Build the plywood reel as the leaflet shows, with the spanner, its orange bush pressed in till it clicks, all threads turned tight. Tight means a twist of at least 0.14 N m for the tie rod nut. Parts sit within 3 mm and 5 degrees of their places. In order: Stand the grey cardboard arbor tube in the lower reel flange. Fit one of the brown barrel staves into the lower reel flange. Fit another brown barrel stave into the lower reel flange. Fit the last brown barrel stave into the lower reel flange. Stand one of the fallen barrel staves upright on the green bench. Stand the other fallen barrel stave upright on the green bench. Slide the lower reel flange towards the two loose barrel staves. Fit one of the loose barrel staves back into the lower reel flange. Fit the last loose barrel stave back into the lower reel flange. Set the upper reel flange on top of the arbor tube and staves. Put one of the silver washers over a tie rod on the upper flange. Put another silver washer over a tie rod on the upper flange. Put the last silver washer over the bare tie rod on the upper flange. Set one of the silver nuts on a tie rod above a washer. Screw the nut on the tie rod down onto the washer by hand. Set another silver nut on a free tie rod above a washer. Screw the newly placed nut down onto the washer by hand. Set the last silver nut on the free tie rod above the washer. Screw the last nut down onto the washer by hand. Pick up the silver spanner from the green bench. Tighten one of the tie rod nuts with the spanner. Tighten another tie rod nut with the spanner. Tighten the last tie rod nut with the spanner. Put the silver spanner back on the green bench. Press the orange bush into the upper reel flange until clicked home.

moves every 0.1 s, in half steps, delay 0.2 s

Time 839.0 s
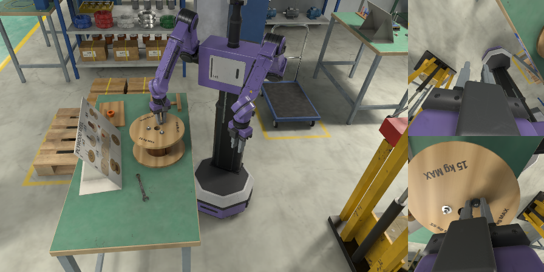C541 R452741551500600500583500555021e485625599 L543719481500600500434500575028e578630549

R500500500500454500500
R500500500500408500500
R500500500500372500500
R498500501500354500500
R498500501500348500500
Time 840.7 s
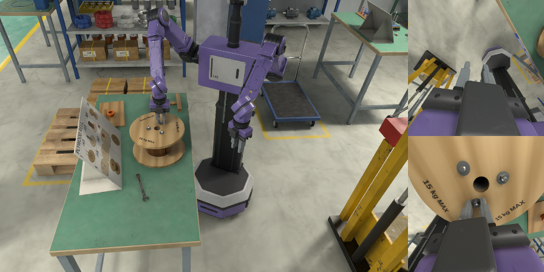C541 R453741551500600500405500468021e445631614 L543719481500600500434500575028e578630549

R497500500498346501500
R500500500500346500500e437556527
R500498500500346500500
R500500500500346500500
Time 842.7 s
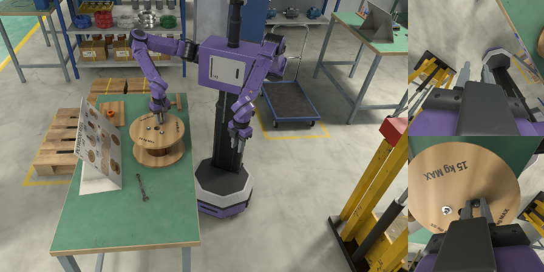C541 R452741551500600500583500555021e419662624 L543719481500600500434500575028e578630549

hold
hold
R500500500500508500500
R500500500500546500500
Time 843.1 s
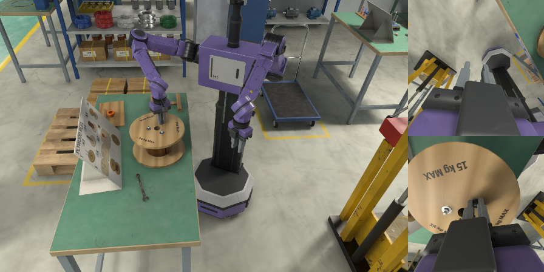C541 R452741551500600500583500555012e419662624 L543719481500600500434500575028e578630549

R500500500500592500500
R500500500500628500500e512472496
R500500500500646500500
R500500500500650500500
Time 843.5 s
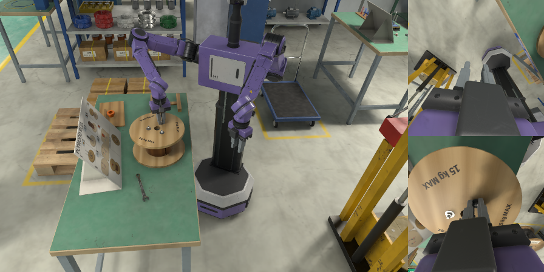C541 R452741551500600500599500511012e420659623 L543719481500600500434500575028e578630549

R500500500500652500500e519460492
R500500500500654500500
R500500500500654500500
R500500500501654502500e532452485
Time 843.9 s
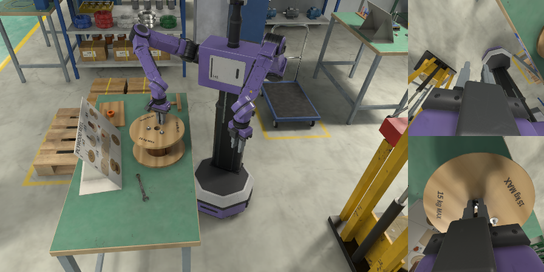C541 R452741551501600500582499443012e423653622 L543719481500600500434500575028e578630549

R500500500501654502500
R500498500501654502500
R500498500501654502500e544446481
R500498500500654500500
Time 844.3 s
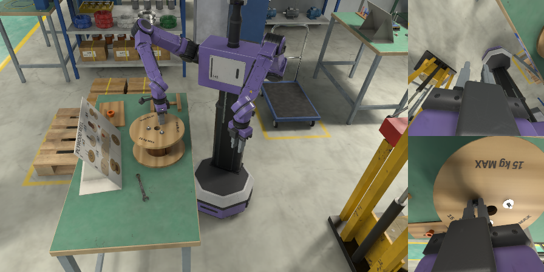C541 R453742551500600500502500400012e428645620 L543719481500600500434500575028e578631549

R498498501500654500500
R498498501500654500500
R498498501500656500500
R498498501503656500500e572452471
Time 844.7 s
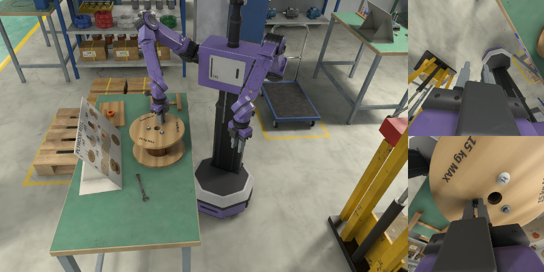C541 R452742551500600499435500424012e436637617 L543719481500600500434500575028e578630549

R498498501503654500500
R500498500501654502500
R500498500501654502500e578464469
R500498500501654502500
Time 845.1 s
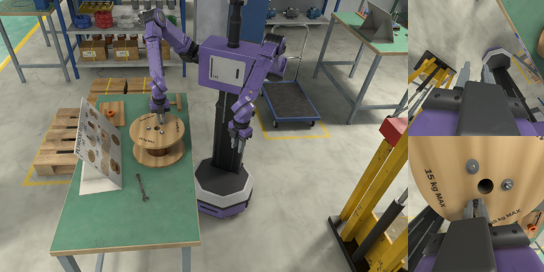C541 R452742551501600500400501498012e448630612 L543720481500600500434500575028e578631549

R500498500500654500500
R500498500500654500500
R500498500501654502500
R500498500501654502500
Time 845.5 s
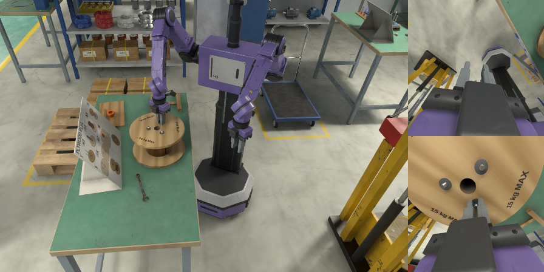C541 R452742551501600500440501580012e460625608 L543719481500600500434500575028e578630549

R500498500501652502500e574494472
R500498500500652503500
R500498500500652503500
R500498500501654502500
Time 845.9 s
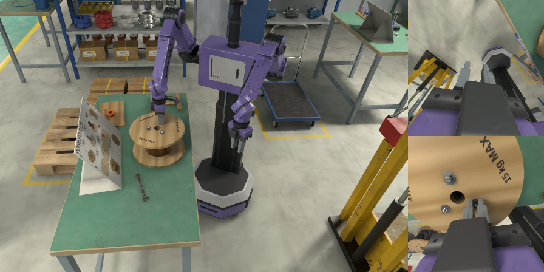C541 R452742551501600500509500600012e472624603 L543719481500600500434500575028e578630549

R500498500501646502500
R500498500501608502500
hold
R500498500498526501500
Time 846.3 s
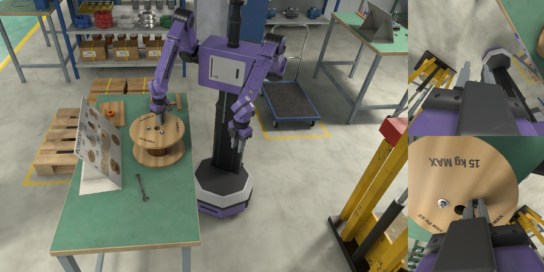C541 R452742551501600500577499564012e483625599 L543719481500600500434500575028e578630549

hold
hold
hold
R500498500500500500510
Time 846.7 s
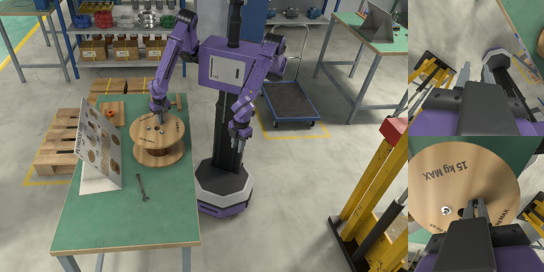C541 R452742551500600500583500555012e484625599 L543719481500600500434500575028e578630549

R500498500500500500509
R500498500500492500500
R500500500500454500500
R500500500500408500500
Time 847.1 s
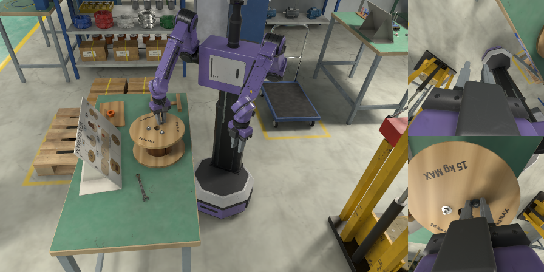C541 R452741551500600500582500557021e484625599 L543719481500600500434500575028e578630549

R500500500500372500500e437490524
R498500501500354500500
R500500500500348500500
R500500500500346500500
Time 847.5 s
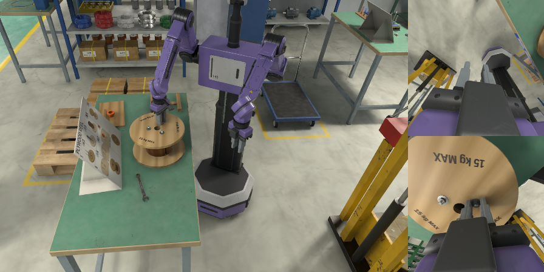C541 R452741551500600500540500592021e476624602 L543719481500600500434500575028e578630549

R500500500500346500500
R500498500500346500500
R500500500500346500500e421514532
R500500500500346500500
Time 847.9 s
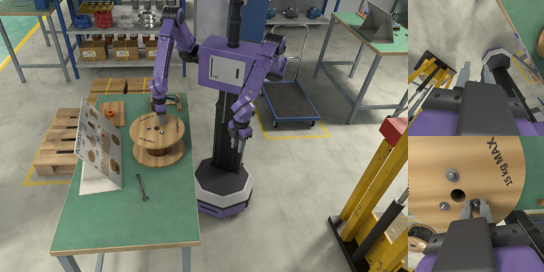C541 R452741551500600500449500586021e465624606 L543719481500600500434500575028e578630549

R500500500500348500500
R500500500500348500500
R500498500500348500500e420534530
R500500500500346500500
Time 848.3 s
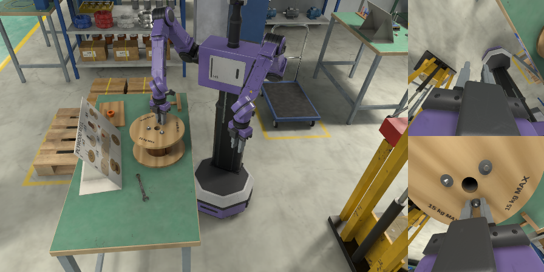C541 R452741551500600500405500530021e453627611 L543719481500600500434500575028e578631549

R499500498500346500500
R497500500500346500500
R499500498500346500500e430552527
R500500500500346500500
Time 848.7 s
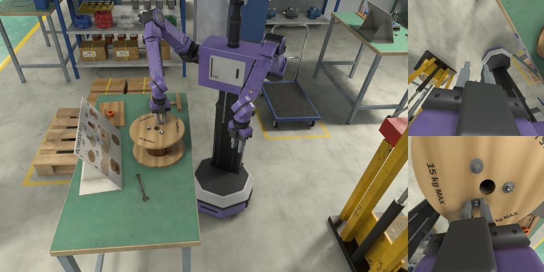C541 R452741551500600501414500449021e441634615 L543719481500600500434500575028e578630549

R500500500499348498500
R500500500500348500500
R500500500500348500500e451556521
R500500500498346501500
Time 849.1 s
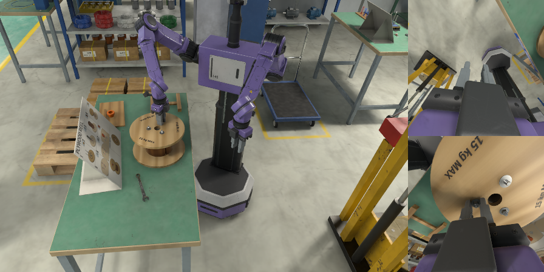C541 R452741551500600501480501402021e431642619 L543719481500600500434500575028e578630549

R500500500499346498500
R498500501499346498500
R498500501500346500500e470550514
R500500500500346500500
